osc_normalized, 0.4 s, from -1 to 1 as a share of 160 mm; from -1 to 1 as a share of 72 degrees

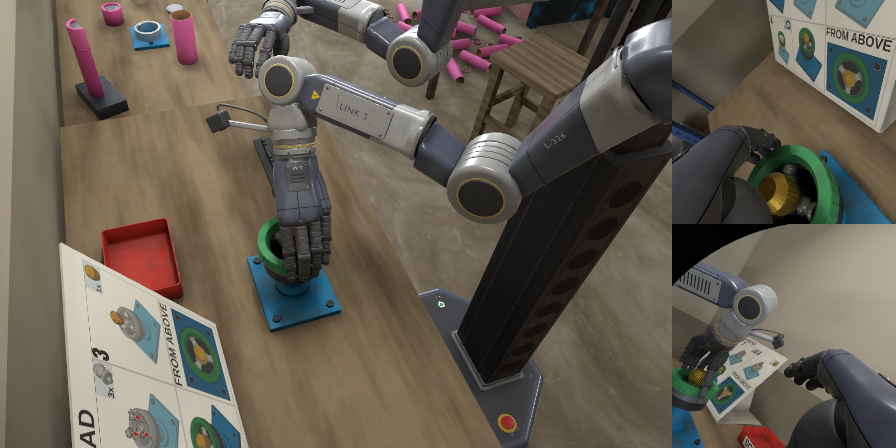R 391 -291 213, 31 69 -65, 43 51 74, 96, tips 15 -12 123, 21 106 124, 4 106 125, -13 107 122, -28 104 102. L 432 -8 122, 0 0 -100, -14 -99 0, 96, tips 15 19 120, 21 -112 121, 3 -112 122, -13 -110 120, -28 -106 101. Base. Camera 578 496 761, -26 -61 -75, -94 33 6

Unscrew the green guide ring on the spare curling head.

[0.000, 0.000, 0.000, 0.000, 0.000, 0.000, -1.00, 0.000, 0.000, 0.000, 0.000, 0.000, 0.000, 0.000, 0.000, 0.000, 0.000, 0.000, 0.000, 0.000, 0.000, 0.000, -0.007, -0.011, -0.002, -0.003, 0.001, -0.512, -1.00, 0.008, 0.001, -0.005, -0.001, 0.020, 0.012, 0.000, 0.000, 0.000, 0.006, -0.004, -0.002, 0.000, -0.011, -0.006, 0.000, 0.000, 0.000]
